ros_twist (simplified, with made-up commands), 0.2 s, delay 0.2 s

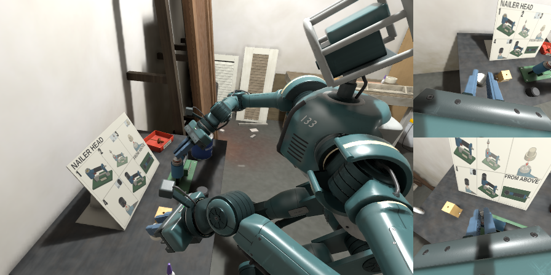R 487 -40 789, 65 38 -66, 51 -86 0, 9. L 461 299 840, 71 -28 -65, -37 -93 0, 20. Base. Camera 340 617 1271, 6 -85 -52, -99 -11 5

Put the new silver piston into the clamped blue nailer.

right_twist: {linear: {x: 0.003, y: -0.001, z: -0.042}, angular: {x: -0.01, y: 0.04, z: 0.00}}
right_gripper: {position: 0.000}
left_twist: {linear: {x: 0.000, y: 0.000, z: 0.000}, angular: {x: 0.00, y: 0.00, z: 0.00}}
left_gripper: {position: 0.014}
cmd_vel: {linear: {x: 0.000, y: 0.000}, angular: {z: 0.00}}
